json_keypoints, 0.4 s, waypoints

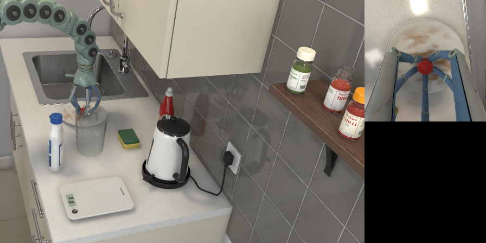R 582 125 31, 0 0 -100, 96 28 0, 34, tips 0 -23 191, 22 -7 191, 14 19 191, -14 19 191, -22 -7 191. Camera 131 -1548 1100, 41 74 -52, 91 -40 15
{"arm": {"points": [581.4, 124.0, 151.0, 555.6, 117.1, 30.9, 607.6, 132.0, 31.1], "thumb": [0.0, -22.9, 190.7], "index": [22.0, -7.2, 190.5], "middle": [13.7, 18.9, 190.7], "ring": [-13.9, 19.1, 190.9], "little": [-22.3, -7.2, 190.6]}}

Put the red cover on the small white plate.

{"arm": {"points": [581.6, 124.1, 141.0, 562.9, 119.2, 21.0, 600.8, 130.1, 21.1], "thumb": [0.0, -15.4, 188.3], "index": [11.5, -3.3, 186.9], "middle": [7.0, 9.2, 187.0], "ring": [-7.4, 9.8, 187.2], "little": [-12.4, -3.9, 187.0]}}
